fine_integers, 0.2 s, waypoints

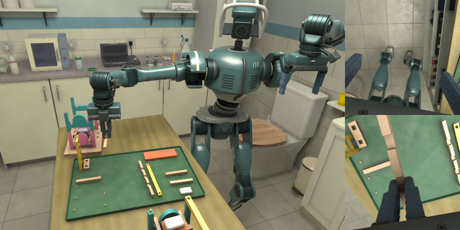R 400 -600 205, 0 0 -100, -5 100 0, 9. L 477 62 406, 0 0 -100, 0 -100 0, 110. Base. Camera 1202 -458 691, -88 11 -45, 11 99 4
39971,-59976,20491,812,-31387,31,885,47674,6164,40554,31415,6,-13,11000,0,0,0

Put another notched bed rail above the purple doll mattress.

35487,-62000,22274,950,-31374,19,0,47663,6167,40566,31415,7,-4,11000,11,3,0
